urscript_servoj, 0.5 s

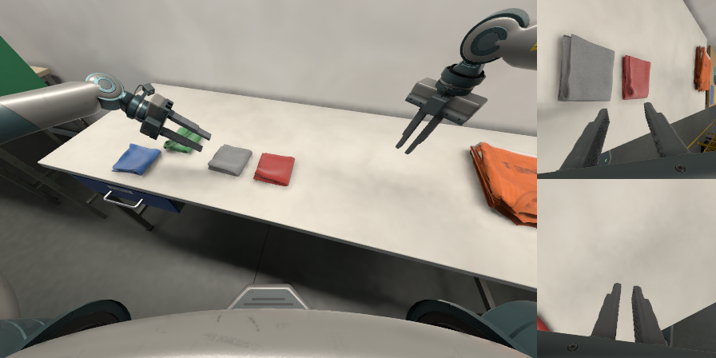R joints 129 63 -124 111 -74 85 -83, 527 -401 1002, 0 0 -100, -82 -58 0, 18. L joints 93 61 -98 100 135 -57 24, 592 220 963, 1 -77 -64, 1 -64 77, 55. Torso joints 640. Base. Head 0 52. Camera 130 1 1358, 61 0 -79, 0 -100 0
servoj([2.2485, 1.0909, -2.1643, 1.9363, -1.2868, 1.4891, -1.4444]) # right
rq_move(220) # right
servoj([1.6232, 1.0720, -1.7045, 1.7499, 2.3590, -0.9964, 0.4102]) # left
rq_move(145) # left
set_torso([0.640])
set_base([0.000, 0.000, 0.0000])
set_head([-0.0003, 0.9074])

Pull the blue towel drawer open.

servoj([1.6230, 1.0709, -1.7044, 1.7487, 2.3591, -0.9973, 0.4100]) # left
set_base([0.000, 0.000, 0.0239])
set_head([-0.0014, 0.9067])
